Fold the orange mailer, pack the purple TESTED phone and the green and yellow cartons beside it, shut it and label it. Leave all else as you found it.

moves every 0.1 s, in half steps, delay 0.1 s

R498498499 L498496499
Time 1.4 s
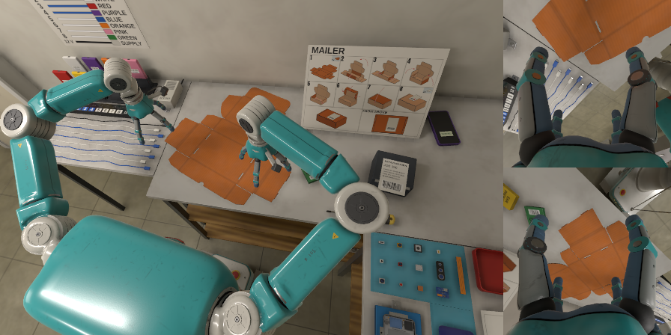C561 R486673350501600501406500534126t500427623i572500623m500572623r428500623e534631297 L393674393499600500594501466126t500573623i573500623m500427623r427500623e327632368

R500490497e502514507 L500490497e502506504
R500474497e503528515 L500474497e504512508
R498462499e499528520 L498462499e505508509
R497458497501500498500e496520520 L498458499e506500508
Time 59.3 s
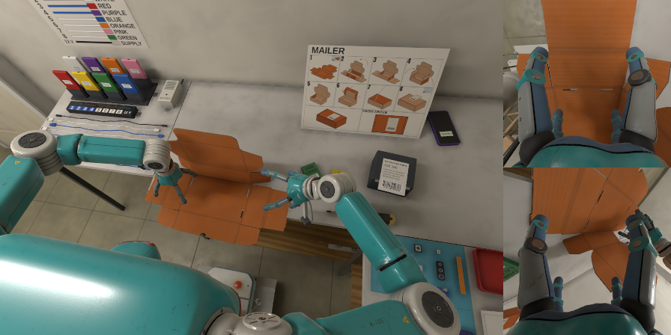C561 R495692335437572530442431544126t500428623i573500623m500573623r428500624e557649251 L408710351486599503450490586126t500573623i573500623m500428624r428500623e349634343

R489512478511480470500 L514534496
R487510479511480470500 L503530500
R485512477510480469500 L501522498
R484512479511482470500 L500518497
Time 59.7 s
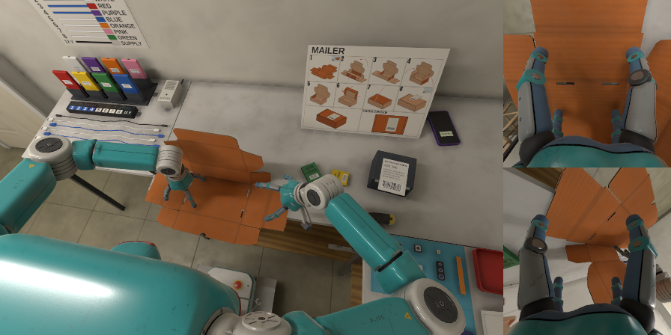C561 R493696330451582529422443528126t500428623i573500623m500573623r428500624e557647253 L412717351486599503450490586126t500573623i573500623m500428624r428500623e352639342

R479510478511480470500 L498518499
R475510477511480470500 L497516500
R474510478513480472500 L498520499
R468510479512480473500
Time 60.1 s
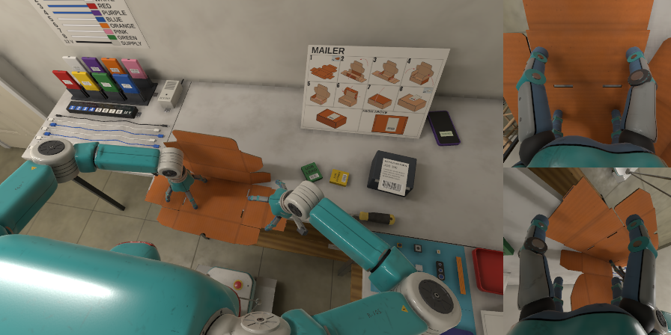C561 R489699326466589531409461511126t500428623i573500623m500573623r428500624e556648256 L412719351488599503451491586126t500573623i573500623m500427623r427500623e351640341

R464510478510480472500 Lm500501500
R457508477511480470500
R452508476513478472500
R445506475512478473500 Lr499500500
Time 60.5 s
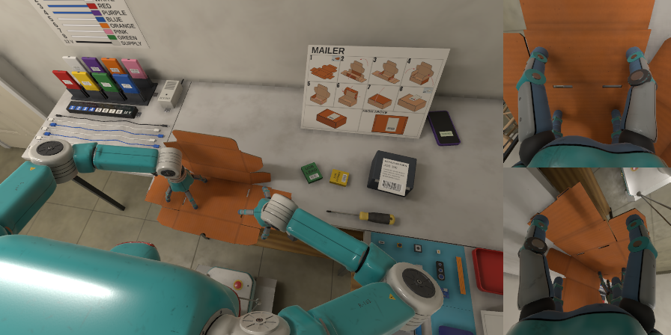C561 R481701321481592535402482494126t500428623i573500623m500573623r428500624e550654262 L412719351490599503451492587126t500573623i573500623m500426623r428500623e350640341

R439506476512478473500
R437506476513478472500 Lm500502501
R435506475513480472500
R435508475514480473500
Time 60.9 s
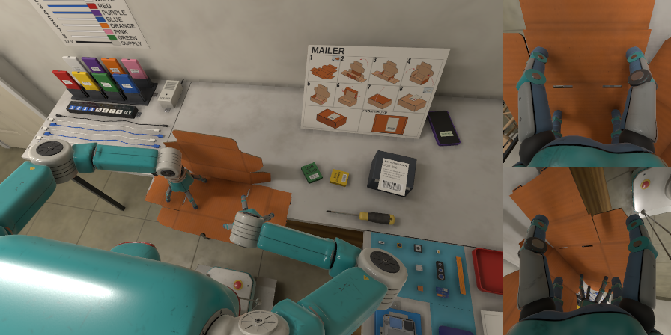C561 R468703315494591542403504477126t500428623i573500623m500573623r428500624e538663273 L412719351490599503451492587126t500573623i573500623m500426623r428500623e350640341

R435514478516480471500 Lr499500499
R438520480519482471500
R439526483520486472500 Lm500503501
R443538487522490474500
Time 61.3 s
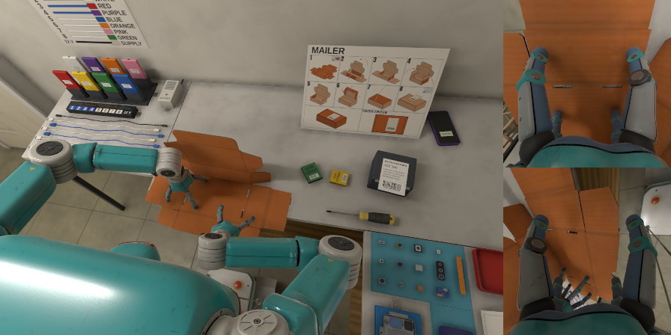C561 R454706311506584553410528466126t500428623i573500623m500573623r428500624e520671281 L412719351490599503451492587126t500573623i573500623m500426623r427500623e350640341

R451546493525492476500
R462544502524496481500 Lm500503502
R473538511519498487500 Lr499500500
R489530522509498492500 Lm500504502
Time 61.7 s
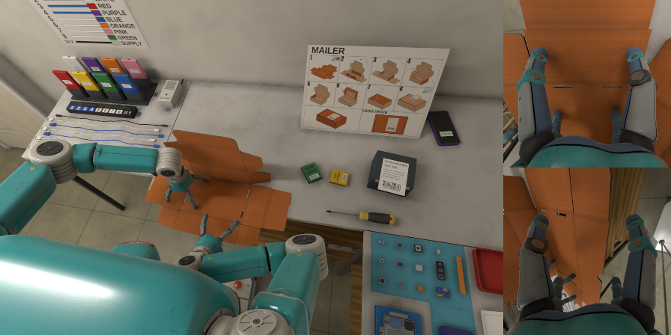C561 R444715310517572568418548469126t500428623i573500623m500573623r428500624e506676283 L412719351490599503451493587126t500573623i573500623m500426623r427500623e350640341

R503520528
R506510521
R504502508 Lm500504502r499500500
R502498501500500500500
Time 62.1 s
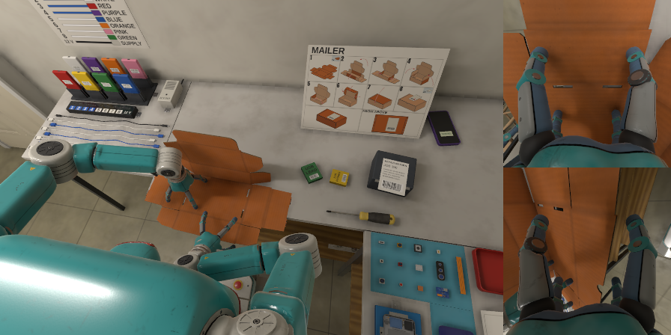C561 R444719315518570569419551470126t500428623i573500623m500573623r428500624e506676283 L412719351490599503450493587126t500573623i573500623m500427623r427500623e350640341

hold
R500498503 L500518497r499500500
R498492512 L498524496
R498486522 L498530493m500505502e518510497
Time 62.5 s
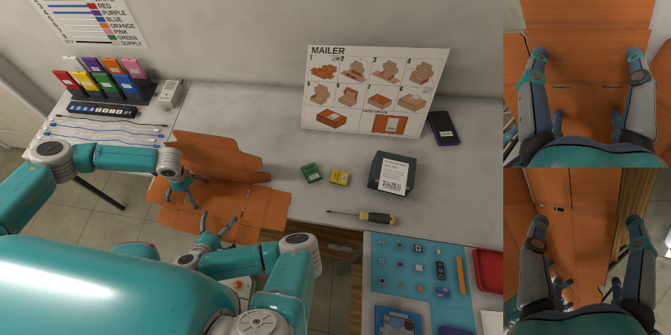C561 R444719316518569570419551470126t500428623i573500623m500573623r428500624e506675284 L412719351490599503451493587126t500573623i573500623m500427623r427500623e350640341

R499482520
R503478515e503488515
R504474511499500502500
R504468511496500502500i498500501
